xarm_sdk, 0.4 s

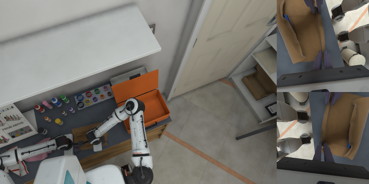R 323 -64 13, -1 0 -100, 98 -19 -1, 10. L 356 101 14, -1 0 -100, -98 19 1, 9. Base. Camera 63 -234 1281, 38 -15 -91, -38 -93 -1
right.set_servo_cartesian([322.5, -64.2, 13.5, -179.7, -0.1, 79.0])
right.set_gripper_position(67)
left.set_servo_cartesian([356.4, 101.2, 13.7, 179.4, -0.2, -101.1])
left.set_gripper_position(62)
base.move(0.0, 0.0, 0.0)

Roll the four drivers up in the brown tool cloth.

right.set_servo_cartesian([331.1, -65.7, 11.4, -180.0, 0.0, 78.7])
right.set_gripper_position(14)
left.set_servo_cartesian([365.1, 99.9, 11.7, 179.9, -0.3, -101.1])
left.set_gripper_position(6)
